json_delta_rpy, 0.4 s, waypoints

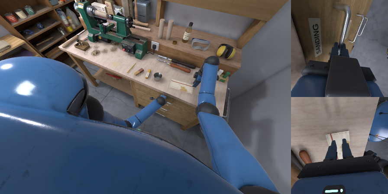R 682 -114 264, 0 0 -100, -99 -11 0, 20. L 540 76 61, 53 1 -85, -85 0 -53, 12. Base. Camera 89 30 902, 43 22 -88, 46 -89 0

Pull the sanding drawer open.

{"right": {"position": {"x": 0.1, "y": 0.0, "z": 0.0}}, "left": {"position": {"x": -153.9, "y": -0.7, "z": -0.9}, "rotation": {"roll": 0.1, "pitch": 7.1, "yaw": 0.0}, "grip": 0.00}}
